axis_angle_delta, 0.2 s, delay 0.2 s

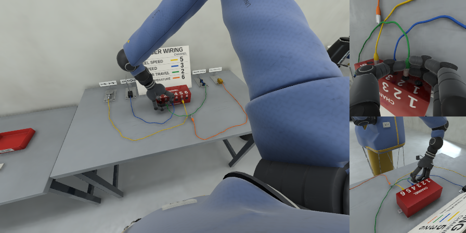R 684 -207 892, -9 -43 -90, 8 89 -44, 6, tips 0 -16 158, 15 11 160, -15 13 160. Camera 130 -33 1435, 62 -25 -74, -38 -93 0

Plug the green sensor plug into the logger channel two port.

position: 0.9 -0.2 0.1; gripper: 0.0; thumb: 0.0 1.2 -0.7; index: 0.0 -1.1 -0.6; middle: 0.0 -1.2 -0.6
